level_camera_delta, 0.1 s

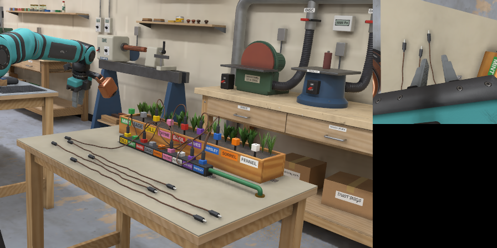R -440 333 1768, -14 96 24, 39 -17 91, 29. Camera 505, 1 22 98, 100 -6 0

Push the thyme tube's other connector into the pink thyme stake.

R474543516493515516500
